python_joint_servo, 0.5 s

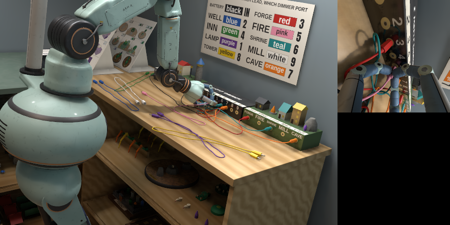R joints -10 52 116 22 -57 30, 616 30 34, 88 -17 -44, 26 -61 75, 6, tips 0 -13 133, 5 3 129, -11 9 133. Torso joints 311. Base. Camera -437 -1158 539, 54 77 -34, 84 -54 11
arm.servo_j([-0.170, 0.901, 2.032, 0.389, -1.002, 0.519])
arm.gripper.move(0.006)
arm.move_thumb(0.000, -0.013, 0.133)
arm.move_index(0.005, 0.003, 0.129)
arm.move_middle(-0.011, 0.009, 0.133)
torso.move(0.311)
base.move(0.000, 0.000, 0.000)

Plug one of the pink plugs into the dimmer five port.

arm.servo_j([-0.169, 0.901, 2.033, 0.387, -1.005, 0.521])
arm.gripper.move(0.017)
arm.move_thumb(0.000, -0.017, 0.132)
arm.move_index(0.014, 0.008, 0.133)
arm.move_middle(-0.015, 0.008, 0.132)
